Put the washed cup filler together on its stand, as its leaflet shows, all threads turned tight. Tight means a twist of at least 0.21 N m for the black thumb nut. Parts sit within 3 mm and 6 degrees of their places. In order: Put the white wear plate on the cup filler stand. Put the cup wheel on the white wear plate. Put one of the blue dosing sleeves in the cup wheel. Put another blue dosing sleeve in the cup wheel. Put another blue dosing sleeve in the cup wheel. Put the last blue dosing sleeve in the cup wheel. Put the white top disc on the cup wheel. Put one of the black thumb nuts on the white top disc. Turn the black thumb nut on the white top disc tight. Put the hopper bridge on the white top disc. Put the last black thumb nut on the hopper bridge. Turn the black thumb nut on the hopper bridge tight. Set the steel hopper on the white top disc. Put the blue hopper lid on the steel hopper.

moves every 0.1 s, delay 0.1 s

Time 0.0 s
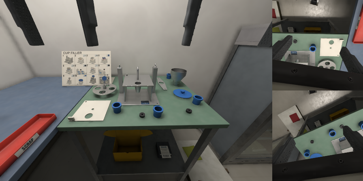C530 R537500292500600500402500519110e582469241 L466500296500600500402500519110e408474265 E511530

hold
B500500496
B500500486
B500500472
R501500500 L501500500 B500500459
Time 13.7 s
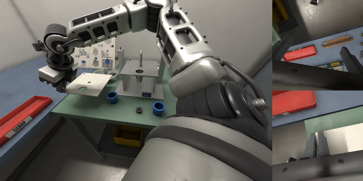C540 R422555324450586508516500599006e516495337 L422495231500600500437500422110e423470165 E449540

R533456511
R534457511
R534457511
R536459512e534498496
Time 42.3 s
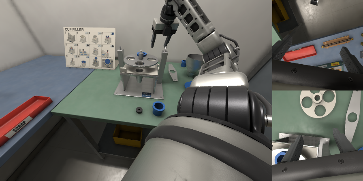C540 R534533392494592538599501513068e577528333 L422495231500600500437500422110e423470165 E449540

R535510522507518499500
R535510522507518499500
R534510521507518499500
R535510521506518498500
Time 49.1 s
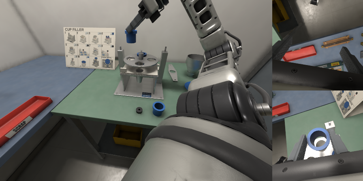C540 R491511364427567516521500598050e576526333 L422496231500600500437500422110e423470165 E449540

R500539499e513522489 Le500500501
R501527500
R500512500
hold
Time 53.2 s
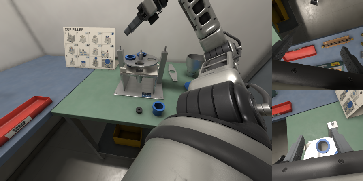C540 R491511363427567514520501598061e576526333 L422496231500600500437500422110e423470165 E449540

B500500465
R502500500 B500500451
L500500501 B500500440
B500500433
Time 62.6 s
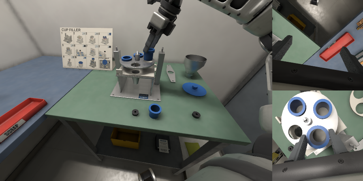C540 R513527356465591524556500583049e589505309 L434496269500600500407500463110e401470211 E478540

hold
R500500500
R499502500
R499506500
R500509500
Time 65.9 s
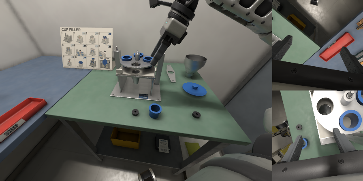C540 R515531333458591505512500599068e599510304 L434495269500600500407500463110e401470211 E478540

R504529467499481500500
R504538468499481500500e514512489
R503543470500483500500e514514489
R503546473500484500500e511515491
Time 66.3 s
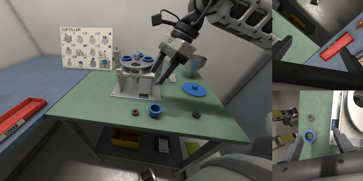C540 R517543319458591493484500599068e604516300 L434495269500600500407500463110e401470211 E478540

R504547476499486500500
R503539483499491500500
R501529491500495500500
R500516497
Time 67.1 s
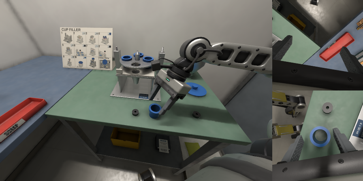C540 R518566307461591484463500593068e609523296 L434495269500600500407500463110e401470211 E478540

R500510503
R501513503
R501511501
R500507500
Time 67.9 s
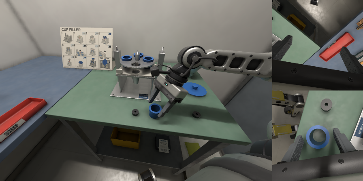C540 R518571308461591484463500593066e609524296 L434495269500600500407500463110e401470211 E478540

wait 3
R500500500500500500490
hold
hold
R499486502500502500500
R497471505500505500500
R493459511500511500500
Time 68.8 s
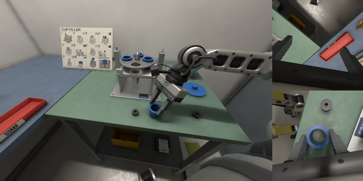C540 R518569309461591484464500593050e609524296 L434495269500600500407500463110e401470211 E478540

R490453516500518500500
R487450521500523500500
R486449523500525500500e484476512
R486450524500525500500e482472511
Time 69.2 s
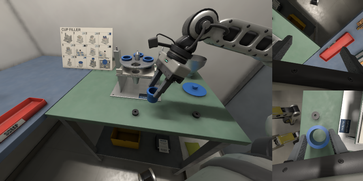C540 R514550315458591495488500599050e605518300 L434495269500600500407500463110e401470211 E478540

R487451524501526500500e480470509
R487456525501527500500
R486463525500527500500
R486473526500528501500
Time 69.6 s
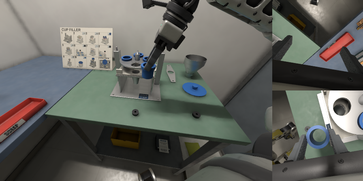C540 R509529326459591511526500597050e596506304 L434496269500600500407500463110e401470211 E478540

R487481526501528500500
R487486525501528500500
R487490525500527500500
R488499524500527500500
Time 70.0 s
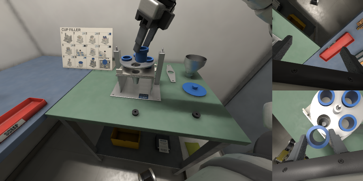C540 R503520336467591526563500578050e586497307 L434495269500600500407500463110e401470211 E478540

R490509522501525500500e481489504
R494519514501516501500e491497503
R498523506
R500517501500501500500
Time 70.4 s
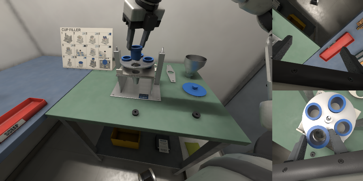C540 R499523345478591536585500553050e579493309 L434496269500600500407500463110e401470211 E478540

hold
hold
hold
R501501500
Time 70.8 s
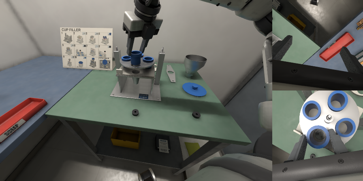C540 R498527345478591536585500552050e579495310 L434496269500600500407500463110e401470211 E478540

R501503501500500501500
R500506501
R500509500
hold
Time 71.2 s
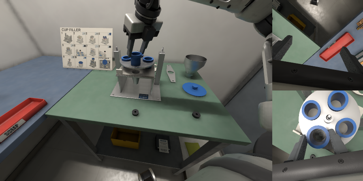C540 R499529346477590536585501552050e580495310 L434496269500600500407500463110e401470211 E478540

R500502500
R500500500
hold
R500501500
R500508500
R500515500
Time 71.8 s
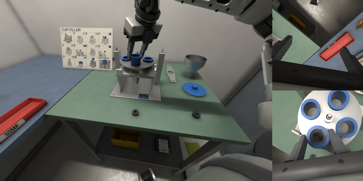C540 R499530346477590536585501552050e580496310 L434496269500600500407500463110e401470211 E478540

R500517500
R500515500
R500509500
R500503500
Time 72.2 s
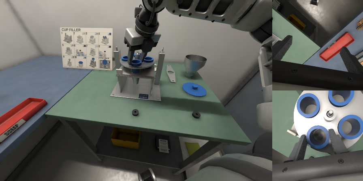C540 R499537346477590536585501552050e581499311 L434496269500600500407500463110e401470211 E478540

hold
hold
R500500500499500500511
hold
R500500500500500500500
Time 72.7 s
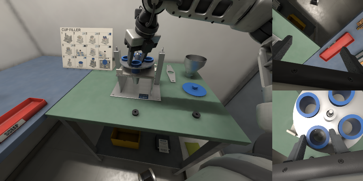C540 R499538346477591536585501552061e581499311 L434496269500600500407500463110e401470211 E478540

hold
hold
hold
R500488501
R502476505501500500500
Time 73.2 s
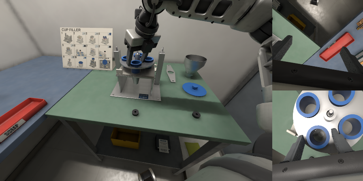C540 R499537346477591536585501552061e581499311 L434496269500600500407500463110e401470211 E478540

R505468516502499501500
R509469529503498502500
R513477541505498503500e503500498
R515488547506498504500e504504500
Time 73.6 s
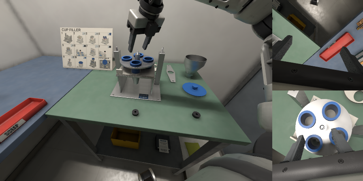C540 R501524354475589538584501554061e580497311 L434496269500600500407500463110e401470211 E478540

R515499549506498504500
R515508549506497504500
R515515548507497504500
R515520546507498504500
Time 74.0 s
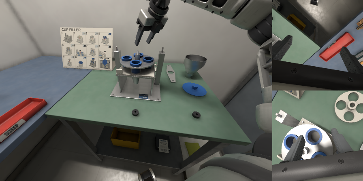C540 R508525375468584545582501557061e582500312 L434496269500600500407500463110e401470211 E478540

R514524544506498504500
R513528542505498504500
R512531540505498503500
R511533538505498503500
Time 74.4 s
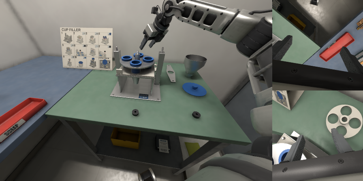C540 R514536394462578550580501560061e582508314 L434496269500600500407500463110e401470211 E478540

R511534536505498504500
R511536536504498504500
R511536536504498503500
R510536536505498503500
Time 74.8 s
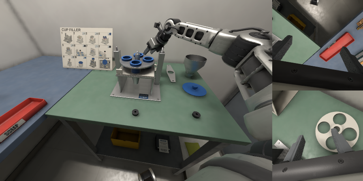C540 R519550410457573553578501562061e580517318 L434496269500600500407500463110e401470211 E478540

R509535534505499504500
R508534531504499504500
R505531521
R503526511502499501500
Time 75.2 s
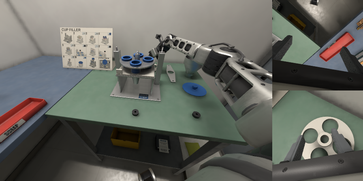C540 R523565423453568556577501564061e570528322 L434496269500600500407500463110e401470211 E478540

R501514505
hold
hold
hold
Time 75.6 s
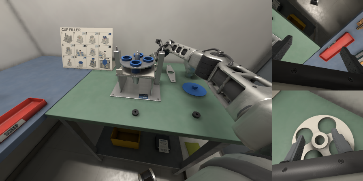C540 R524570425452567557576500565061e566532323 L434496269500600500407500463110e401470211 E478540

hold
hold
R499506501
R499513502499500500500
R500517502
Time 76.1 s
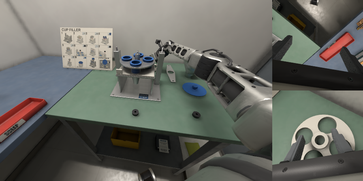C540 R524572425452567557576500565061e565532324 L434496269500600500407500463110e401470211 E478540

R500514501
R500508500
hold
hold
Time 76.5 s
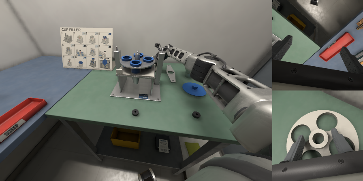C540 R524577426452567556576501565061e562535324 L434496269500600500407500463110e401470211 E478540

R500500500500500500460
R500500500500500500460
R500500500500500500460
R500500500500500500490
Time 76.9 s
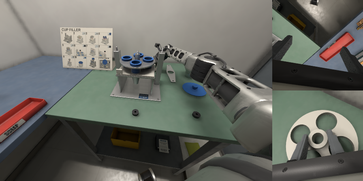C540 R524577426452567556576500565041e563535324 L434496269500600500407500463110e401470211 E478540

R500500500500500500490
R500500500500500500490
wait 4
R500493500
R500486500
R500482500
R500484500
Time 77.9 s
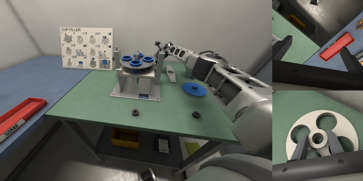C540 R524573426452567556576500565041e563534324 L434496269500600500407500463110e401470211 E478540

R500490500
R500496500
hold
hold
hold
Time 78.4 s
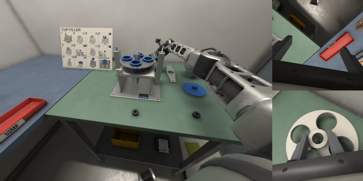C540 R524570426452567556576500565041e563532324 L434496269500600500407500463110e401470211 E478540

hold
hold
R499500499
hold
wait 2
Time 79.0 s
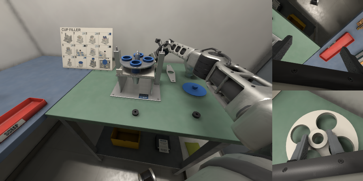C540 R523570426452567556576500565041e564532324 L434496269500600500407500463110e401470211 E478540

R501498500 L500498500
R501492500e501491500 L500493500e500493500
R500485500e501483500 L500486500e500485500
R500478500e500478500 L500479499e500479500
R500474500e500476500 L500474499e501477501
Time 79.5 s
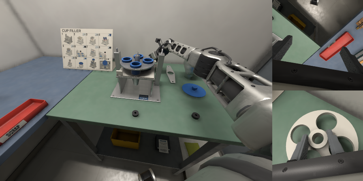C540 R524569426452567556576500565041e564531324 L434495269500600500407500463110e402470211 E478540

R500473500e501475500 L500473500e502477501
R500476500e501478500 L500477500e501478501
R500478500e501479500 L500479500e501479500
R500481500e501480500 L500481500e500480500
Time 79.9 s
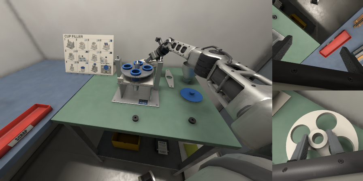C540 R523568426452567556576500565041e564530324 L434494269500600500407500463110e402469211 E478540

R500480500e501480500 L500480500e500480500
R500480500e501480500 L500480500e500480500
R500480500e500480500 L500481500e499480500
R500480500e500480500 L500481500e499480500
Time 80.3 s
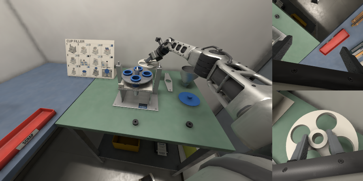C540 R523568426452567556576500565041e564530324 L434493269500600500407500463110e402469211 E478540

R500483500e500481500 L500484500e498480499
R500489500e500487500 L500489499e498485499
hold
hold
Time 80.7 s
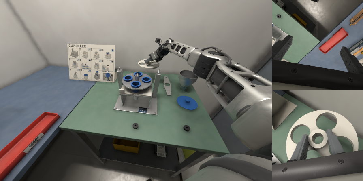C540 R523569426452567556576500565041e564531324 L434495269500600500407500463110e401470211 E478540

hold
hold
L500500500
R499497497500501500500
